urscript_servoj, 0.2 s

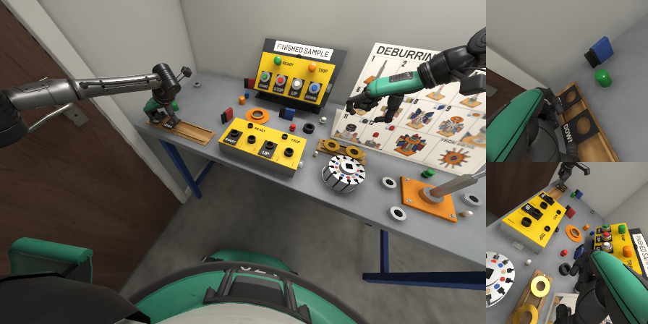R joints 87 62 -78 84 115 -69 -53, 541 -274 143, 0 1 -100, 36 93 1, 32, tips 16 15 109, 16 79 109, 6 44 74, -10 41 65, -22 39 59. L joints 94 51 -106 83 55 -85 112, 572 386 34, 0 1 -100, -30 -96 -1, 32, tips 16 -15 108, 16 -79 109, 6 -44 74, -10 -41 66, -21 -40 59. Torso joints 262. Base. Head 9 49. Camera 121 12 464, 56 10 -82, 15 -99 -2
servoj([1.5167, 1.0881, -1.3644, 1.4586, 1.9993, -1.2049, -0.9292]) # right
rq_move(171) # right
set_thumb([0.016, 0.015, 0.109]) # right
set_index([0.016, 0.079, 0.109]) # right
set_middle([0.006, 0.044, 0.074]) # right
set_ring([-0.010, 0.041, 0.065]) # right
set_little([-0.022, 0.039, 0.059]) # right
servoj([1.6460, 0.8887, -1.8528, 1.4481, 0.9605, -1.4821, 1.9574]) # left
rq_move(170) # left
set_thumb([0.016, -0.015, 0.108]) # left
set_index([0.016, -0.079, 0.109]) # left
set_middle([0.006, -0.044, 0.074]) # left
set_ring([-0.010, -0.041, 0.066]) # left
set_little([-0.021, -0.040, 0.059]) # left
set_torso([0.262])
set_base([0.000, 0.000, 0.0000])
set_head([0.1490, 0.8586])

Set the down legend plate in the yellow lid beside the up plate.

servoj([1.5165, 1.0870, -1.3645, 1.4570, 1.9994, -1.2053, -0.9299]) # right
rq_move(170) # right
set_thumb([0.015, 0.015, 0.108]) # right
set_ring([-0.010, 0.041, 0.066]) # right
set_little([-0.022, 0.039, 0.060]) # right
servoj([1.6180, 0.8649, -1.8534, 1.4175, 0.9517, -1.4614, 1.9687]) # left
set_thumb([0.015, -0.014, 0.108]) # left
set_index([0.015, -0.079, 0.109]) # left
set_little([-0.022, -0.039, 0.058]) # left
set_base([0.000, 0.000, 0.0001])
set_head([0.1481, 0.8571])
